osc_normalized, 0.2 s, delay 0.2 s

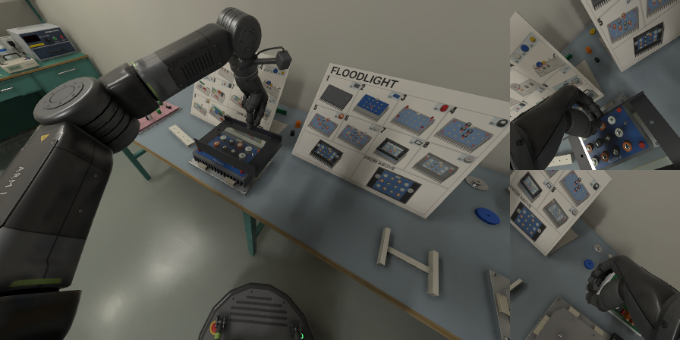R 258 -550 142, 0 0 -100, 93 -37 0, 18, tips 15 29 125, 24 62 126, 6 63 125, -10 43 56, -22 42 51. L 578 47 147, -35 20 -92, -80 44 40, 1, tips 14 -37 124, 23 -53 125, 6 -54 125, -10 -43 56, -22 -42 51. Base. Head 4 42. Camera 147 3 454, 64 5 -77, 7 -100 -1

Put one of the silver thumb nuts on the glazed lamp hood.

[0.000, 0.000, 0.000, 0.000, 0.000, 0.000, 0.93, 0.000, 0.000, 0.000, -0.003, -0.007, -0.001, 0.000, 0.000, 0.000, 0.000, 0.000, 0.000, 0.000, 0.000, 0.000, 0.054, 0.072, -0.089, 0.013, -0.001, 0.013, 1.00, 0.000, 0.000, 0.000, 0.000, 0.000, 0.000, 0.000, 0.000, 0.000, 0.000, 0.000, 0.000, 0.000, 0.000, 0.000, 0.000, 0.000, 0.000, 0.000, 0.000]
